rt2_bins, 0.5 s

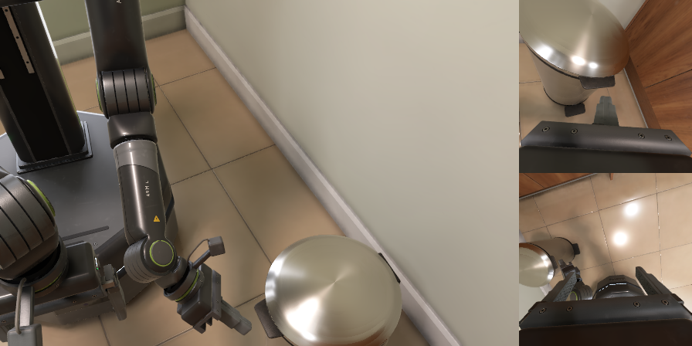R 596 75 638, 0 0 -100, 0 -100 0, 110. L 540 302 362, 45 59 -67, 89 -22 39, 0. Camera 932 204 1232, -62 21 -75, 32 95 0

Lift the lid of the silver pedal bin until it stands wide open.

0 128 128 128 128 128 128 0 126 152 102 148 131 128 255
